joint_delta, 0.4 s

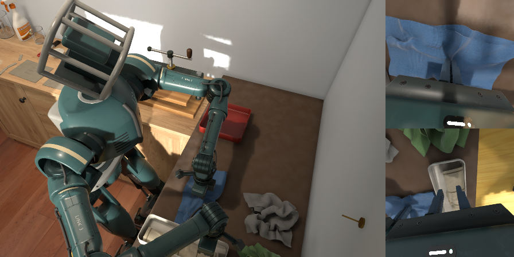R joints 90 46 -93 98 -91 87 52, 476 -215 97, -1 0 -100, 1 -100 0, 31. L joints 83 13 -101 99 80 -79 85, 391 -9 14, 2 1 -100, 3 100 1, 2. Torso joints 393. Base. Camera 529 -540 1017, -21 63 -75, 95 33 1

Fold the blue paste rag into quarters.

R500500500501500500500500 L509502509507511488502499 B500500500
